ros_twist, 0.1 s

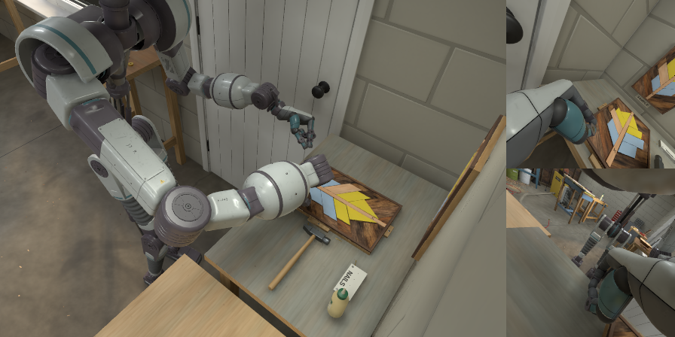R 523 -8 882, -9 -1 -100, -99 -9 9, 0, tips 24 49 133, 28 65 135, 9 55 82. L 557 282 947, 57 -68 -46, -72 -68 11, 0, tips 20 -47 152, 27 -62 155, 9 -54 86. Base. Camera 787 -750 1897, -27 63 -73, 90 43 3

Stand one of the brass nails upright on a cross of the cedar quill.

right_twist: {linear: {x: 0.002, y: 0.006, z: 0.062}, angular: {x: 0.00, y: 0.00, z: 0.00}}
right_gripper: {position: 0.000}
right_thumb: {thumb_x: 0.000, thumb_y: 0.000, thumb_z: 0.000}
right_index: {index_x: 0.000, index_y: 0.000, index_z: 0.000}
right_middle: {middle_x: 0.000, middle_y: 0.000, middle_z: 0.000}
left_twist: {linear: {x: 0.000, y: 0.000, z: 0.000}, angular: {x: 0.00, y: 0.00, z: 0.00}}
left_gripper: {position: 0.000}
left_thumb: {thumb_x: 0.000, thumb_y: 0.000, thumb_z: 0.000}
left_index: {index_x: 0.000, index_y: 0.000, index_z: 0.000}
left_middle: {middle_x: 0.000, middle_y: 0.000, middle_z: 0.000}
cmd_vel: {linear: {x: 0.000, y: 0.000}, angular: {z: 0.00}}
